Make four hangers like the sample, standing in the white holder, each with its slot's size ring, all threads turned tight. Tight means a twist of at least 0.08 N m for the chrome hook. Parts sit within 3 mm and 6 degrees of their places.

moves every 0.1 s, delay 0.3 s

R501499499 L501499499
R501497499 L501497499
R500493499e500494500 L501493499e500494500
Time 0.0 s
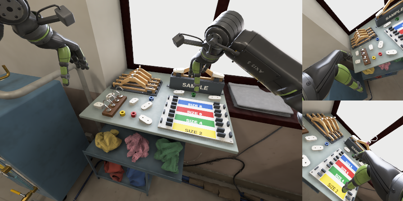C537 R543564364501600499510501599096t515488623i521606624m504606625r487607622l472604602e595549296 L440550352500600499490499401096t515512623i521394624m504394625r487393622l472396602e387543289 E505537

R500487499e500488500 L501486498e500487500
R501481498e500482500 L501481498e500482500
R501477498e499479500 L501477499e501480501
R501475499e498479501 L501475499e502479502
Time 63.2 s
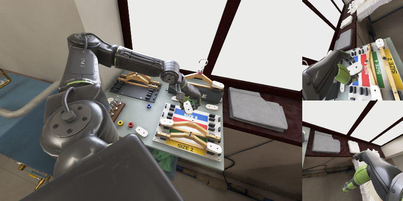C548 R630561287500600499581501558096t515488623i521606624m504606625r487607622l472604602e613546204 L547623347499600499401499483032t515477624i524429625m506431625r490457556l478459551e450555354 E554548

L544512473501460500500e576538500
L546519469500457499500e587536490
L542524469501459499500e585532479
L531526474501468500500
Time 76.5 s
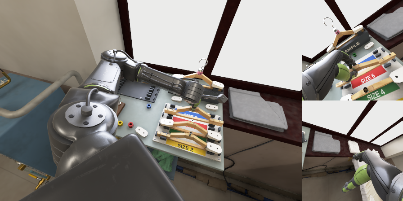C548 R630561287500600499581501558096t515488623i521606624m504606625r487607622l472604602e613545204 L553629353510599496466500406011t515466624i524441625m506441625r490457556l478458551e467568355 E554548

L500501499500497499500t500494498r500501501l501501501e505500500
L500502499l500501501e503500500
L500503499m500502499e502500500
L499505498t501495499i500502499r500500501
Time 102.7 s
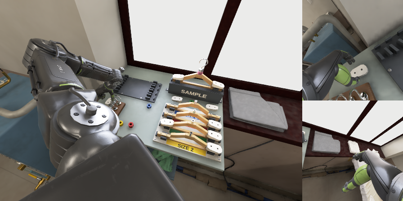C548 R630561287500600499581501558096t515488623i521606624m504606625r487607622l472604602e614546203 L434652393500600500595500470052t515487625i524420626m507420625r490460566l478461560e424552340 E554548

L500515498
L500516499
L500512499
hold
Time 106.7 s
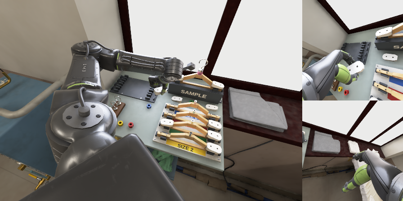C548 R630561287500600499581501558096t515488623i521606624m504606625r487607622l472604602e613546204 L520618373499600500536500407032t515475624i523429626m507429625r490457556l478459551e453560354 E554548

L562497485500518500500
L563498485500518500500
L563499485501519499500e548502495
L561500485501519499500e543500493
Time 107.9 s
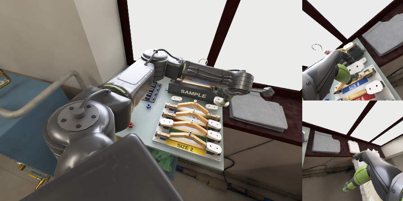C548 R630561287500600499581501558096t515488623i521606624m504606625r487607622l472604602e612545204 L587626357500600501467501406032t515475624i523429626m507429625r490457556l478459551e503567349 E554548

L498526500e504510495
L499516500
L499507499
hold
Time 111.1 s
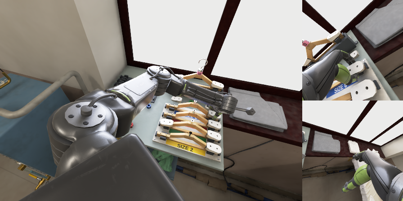C548 R630561287500600499581501558096t515488623i521606624m504606625r487607622l472604602e613546204 L587649358500600500467499406039t515479624i524425626m507425626r490457556l478459551e505577345 E554548

L454462497500498500500r500501506e460480518
L441473496499498500500t500501500r500500504l500500503
L434485496499498501500r500499503l500500503
L433492496500497501500r500500502l500500502
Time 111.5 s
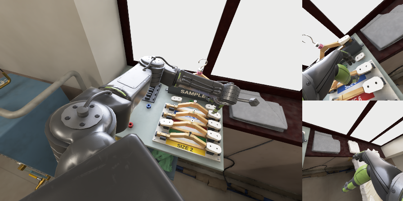C548 R630561287500600499581501558096t515488623i521606624m504606625r487607622l472604602e612546204 L578631358500600500468500405041t515481624i524424626m506424626r490460561l479461555e492568353 E554548

L431499495500497501500r500500502
L432503495499497500500l501500501e438489496
L432507495499497500500
L431509495
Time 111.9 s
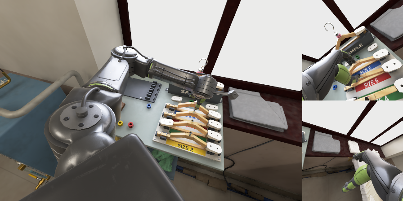C548 R630561287500600499581501558096t515488623i521606624m504606625r487607622l472604602e613545204 L550625356500600500472500404042t515481624i524425626m507425626r490459565l478461559e466564356 E554548

L432511494500498501500r500501501
L434512494500497501500
L434515495500497501500
L436517496500498500500
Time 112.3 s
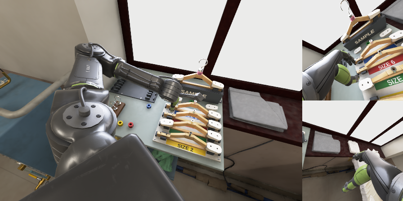C548 R630561287500600499581501558096t515488623i521606624m504606625r487607622l472604602e613546204 L520629355501600500475500403042t515481624i524425626m507425626r490459566l479461559e438559349 E554548

L437518495500498500500e461474466
L437520495500497500500e468476467
L439522496500497500500e476479471
L444523496e484484478
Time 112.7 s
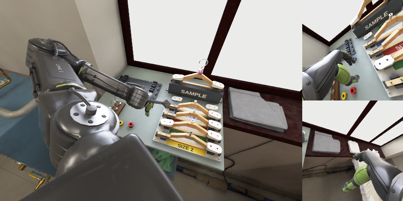C548 R630561287500600499581501558096t515488623i521606624m504606625r487607622l472604602e613546204 L492636354500600500479500402042t515481624i524425626m507425626r490460566l479461559e418548335 E554548

L455522496500498500500e491492487
L466520497e496500494
L479518498e499505500
L489513499
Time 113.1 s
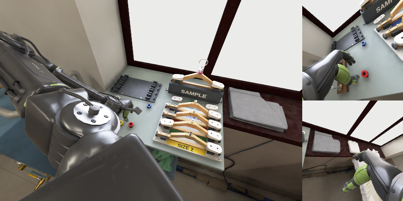C548 R631561287500600499581501558096t515488623i521606624m504606625r487607622l472604602e614546204 L466646353500600500483500402042t515481624i524425626m507425626r490460566l479461559e410541325 E554548

L496506499
hold
hold
hold
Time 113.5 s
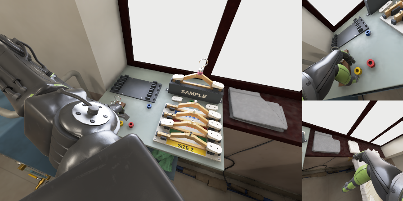C548 R631561287500600499581501558096t515488623i521606624m504606625r487607622l472604602e614546204 L458653352501600500484500401042t515481624i524425626m507425626r490460566l479461559e410543325 E554548

hold
hold
L501499499
hold
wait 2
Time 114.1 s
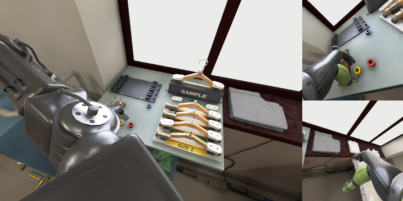C548 R631561287500600499581501558096t515488623i521606624m504606625r487607622l472604602e614546204 L458653352500600500484500401042t515481624i524425626m507425626r490460566l479461559e410543326 E554548

L500506499
L500514499
L500514499e512510515
L499510499e512505514
L499505498e507503508
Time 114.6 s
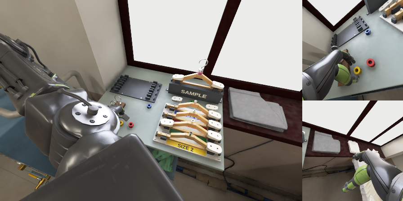C548 R631561287500600499581501558096t515488623i521606624m504606625r487607622l472604602e614546204 L458656352500600500484500401042t515481624i524425626m507425626r490460566l479461559e412545328 E554548

Le501502501
hold
hold
L501499499t500494500i500507500m500507500
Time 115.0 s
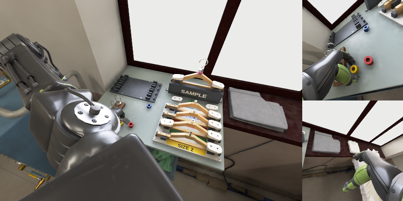C548 R630561287500600499581501558096t515488623i521606624m504606625r487607622l472604602e613546204 L458660352500600500484500401042t515481624i524425626m507425626r490460566l479461559e415547331 E554548

L501500499t500488500i500513500m500513500
Lt500488500
Lt500490498i499506498m499505498r500500499l500500499e503499503
Lt502478492i498511496m499510495r500500497l500500498
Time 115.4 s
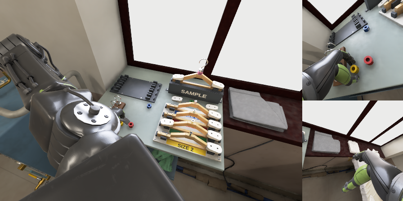C548 R631561287500600499581501558096t515488623i521606624m504606625r487607622l472604602e614546204 L458660352500600500484500401035t515478624i524429626m507429626r490460566l479461559e415547332 E554548

L500500499t503472489i498514495m499512494l500500497
Lt503472489i498515495m500513494r500500497
Lt503472488i498517494m500514494r500500497l501499497
Lt503473489r500500497
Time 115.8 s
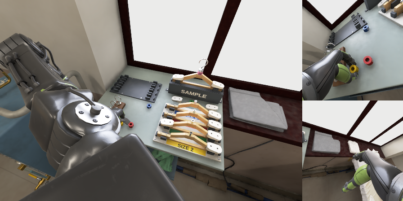C548 R630561287500600499581501558096t515488623i521606624m504606625r487607622l472604602e613546204 L458660352500600500484500401019t515470624i523435625m506436625r490460564l479461558e416547333 E554548

Lt503475490i497515495m499513495r500500497l501499498
L500497499t502479493i497512497m499510496r500500497l500500498
L502490498500501500500t502484495i498510497m499508497l500500498
L506481496501504500500t502487496i499509497m500507497r500499497l500500498
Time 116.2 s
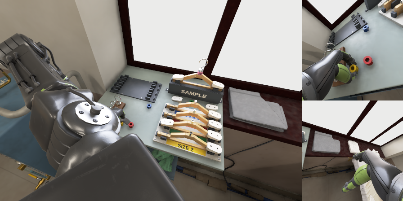C548 R631561287500600499581501558096t515488623i521606624m504606625r487607622l472604602e613546204 L458660352500600500484500401019t515469623i525436625m507436625r490460561l479460555e416547333 E554548

L520476491502513499500t501489497i499508498m500506498l500499498
L536474485503522499500t501490497i499506498m500505498
L547473482505528498500t501491497m500504498r499499499
L555473480505532497500t501492498m500503499r499498499l500499500
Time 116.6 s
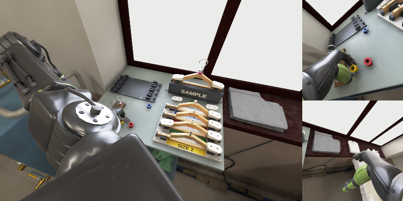C548 R631561287500600499581501558096t515488623i521606624m504606625r487607622l472604602e614546204 L461655351501600500479501402020t515470624i524435625m506436625r490460558l479460552e413543329 E554548

L557475479505534496500t501492498
L557476479505535495500t501492498i499505499
L557477478504536495500
L557478478503535495500t501493498
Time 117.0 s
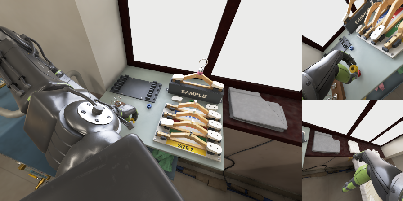C548 R631561287500600499581501558096t515488623i521606624m504606625r487607622l472604602e613546204 L482644344505600506439508421021t515471624i524436625m506436625r490458556l478458551e414541330 E554548

L557480479502535494500m500502499
L554482481501533494500
L542486485501525495500
L529490489500517496500
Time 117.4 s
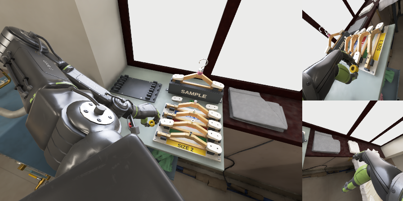C548 R630561287500600499581501558096t515488623i521606624m504606625r487607622l472604602e613546204 L508634334516599505408517465021t515471624i524435625m506436625r490458556l478458551e420545337 E554548

L522493493500513497500
L520493493501513498500
L520494492501513498500
L521495492500513497500
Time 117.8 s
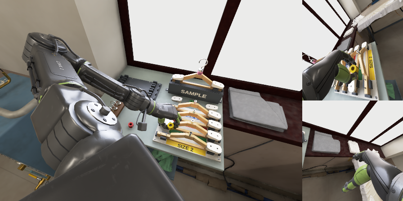C548 R630561287500600499581501558096t515488623i521606624m504606625r487607622l472604602e613546204 L525629328523597498403523498021t515471624i524435625m506436625r490458556l478458551e426551342 E554548

L523496492499513497500
L523496491499514498500
L517499492500512498500
L512502494500508498500e510520502
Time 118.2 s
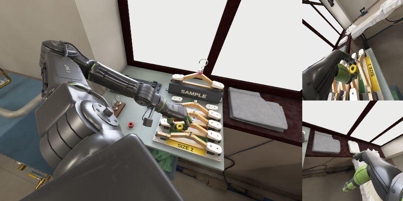C548 R630561287500600499581501558096t515488623i521606624m504606625r487607622l472604602e613546204 L535627325526596494405527517021t515471624i524435625m506436625r490458556l478458551e432559346 E554548

L506502496500504499500e506512501
Le502505500
hold
hold
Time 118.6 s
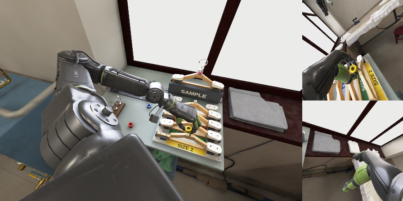C548 R630561287500600499581501558096t515488623i521606624m504606625r487607622l472604602e613546204 L542627322528595488410530531021t515471624i524435625m506436625r490458556l478458551e436566347 E554548

L500499498
L501501498499500501500t501494499i499504499m500502500
L503502497r500499500
L504503497499500501500t501495499
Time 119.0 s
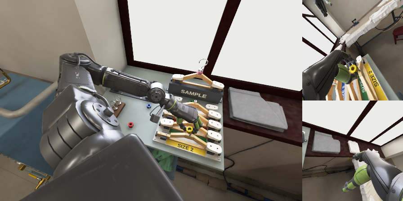C548 R630561287500600499581501558096t515488623i521606624m504606625r487607622l472604602e613546204 L542627322528595489410530531021t515471624i524435625m506436625r490458556l478458551e436567347 E554548

L503503496
L503503497500500501500
L503503497502500506500m500501499
L503502497504500512500
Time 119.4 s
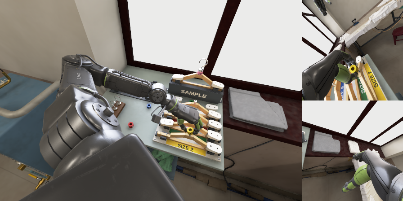C548 R630561287500600499581501558096t515488623i521606624m504606625r487607622l472604602e613545204 L543629322526596487409529531021t515471624i524435625m506436625r490457556l478458551e438569347 E554548

L502503498505500513500
L502504499504500511500t500495499m500501500
L502504499503500509500
L501504498503500507500
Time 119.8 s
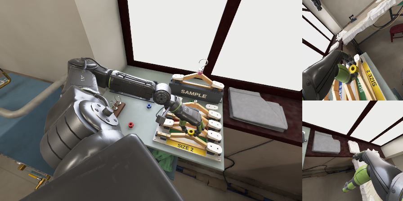C548 R630561287500600499581501558096t515488623i521606624m504606625r487607622l472604602e613546204 L544631321515598490407517532021t515472624i524435625m506436625r490457556l478458551e443574348 E554548

L500504498502500505500
L500503499501500503500
L500501499501500501500
hold
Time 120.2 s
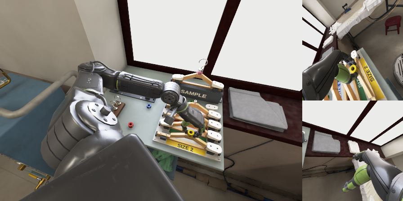C548 R630561287500600499581501558096t515488623i521606624m504606625r487607622l472604602e613545204 L544633321502600495405504532022t515472624i524435625m506435625r490457556l478458551e448577349 E554548

hold
hold
hold
hold
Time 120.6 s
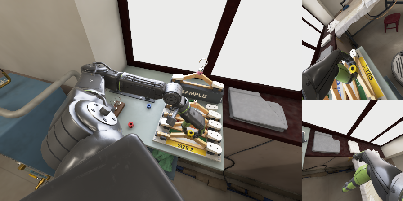C548 R630561287500600499581501558096t515488623i521606624m504606625r487607622l472604602e613545204 L544634321500600496405502532021t515472624i524435625m506435625r490457556l478458551e449578349 E554548

L500500498
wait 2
L499500499i499503499
Lt500498500i500501500
Lt500501500i500499500m500499500
Lt500503500i500497500m500497500
L500499499t500505500i500495500m500495500
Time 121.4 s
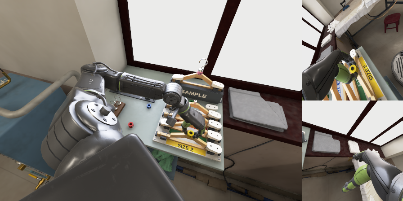C548 R630561287500600499581501558096t515488623i521606624m504606625r487607622l472604602e613546204 L544634321501600496405502532022t514472624i523435625m506436625r490457556l478458551e449578349 E554548

L500495499t500509500i500490500m500489500r500502503l500502502
L500483499500499500500t501506500i500489500m500490500r500503504l500501503
L502471501500497500500i500495500m500495500r500502507l501502505
L511464508501488500500l500501503
